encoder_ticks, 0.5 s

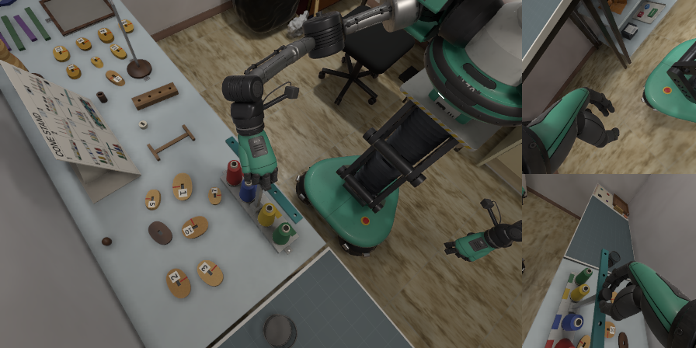R joints 73 25 -45 55 83 -85 -52, 616 -153 1058, -1 0 -100, 30 95 0, 23, tips 15 27 124, 24 65 126, 6 65 125, -10 40 66, -21 39 60. L joints -36 93 -41 120 164 23 -87, 118 364 716, -33 7 -94, -91 24 33, 30, tips 15 -24 124, 24 -69 125, 7 -69 126, -10 -40 66, -22 -39 59. Torso joints 329. Base. Camera 835 40 1698, -31 -28 -91, -78 62 7
2874,2337,1540,2675,2995,1084,1452,23,15,27,124,24,65,126,6,65,125,-10,40,66,-21,39,60,1638,3111,1585,3408,3909,2315,1061,30,15,-24,124,24,-69,125,7,-69,126,-10,-40,66,-22,-39,59,329,0,0,2048

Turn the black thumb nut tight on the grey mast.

2788,2440,1504,2992,2689,1201,2167,2,19,56,114,21,49,121,6,50,119,-10,40,64,-20,39,57,1638,3110,1585,3407,3909,2314,1060,31,15,-24,124,24,-69,125,7,-69,125,-10,-40,66,-22,-39,59,329,0,0,2048
